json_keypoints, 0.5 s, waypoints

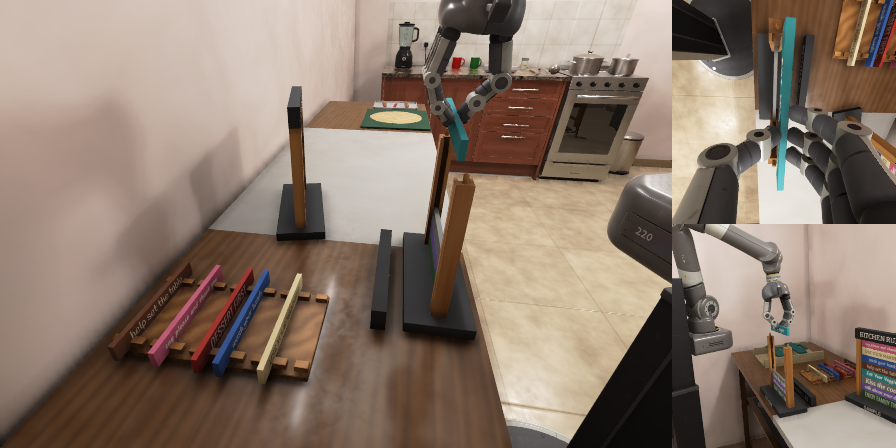R 263 -309 347, 5 -8 -100, 95 -31 8, 5, tips 0 -15 175, 30 13 178, 0 13 178, -30 13 178. Base. Camera 538 225 463, -13 -85 -51, -99 15 0
{"arm": {"points": [256.2, -299.8, 466.2, 251.0, -305.2, 345.8, 274.5, -312.8, 347.7], "thumb": [0.0, -15.2, 175.5], "index": [30.3, 13.0, 177.9], "middle": [0.0, 12.8, 178.1], "ring": [-30.3, 12.7, 177.9]}, "base": [0.0, 0.0, 0.000]}

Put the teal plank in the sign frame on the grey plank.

{"arm": {"points": [247.3, -302.4, 455.8, 242.9, -308.9, 335.6, 261.9, -315.1, 336.9], "thumb": [0.0, -1.7, 169.4], "index": [30.3, 5.3, 175.0], "middle": [0.0, 5.4, 175.6], "ring": [-30.3, 4.8, 175.0]}, "base": [-0.1, 0.0, 0.000]}
